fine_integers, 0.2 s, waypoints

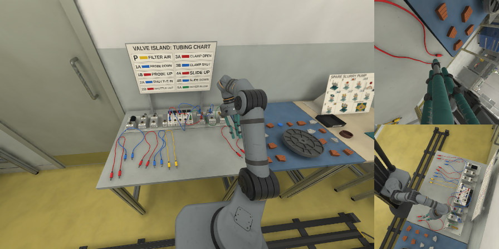R 472 -166 88, -49 -25 -84, 2 -96 27, 28. Base. Head -5 44. Camera 22 162 635, 72 -6 -69, -9 -100 0
47208,-16643,8780,27720,-701,-7293,2755,0,0,0,-862,7670

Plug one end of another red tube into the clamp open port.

46784,-17690,8250,27458,-560,-7452,2757,1,-1,0,-862,7674
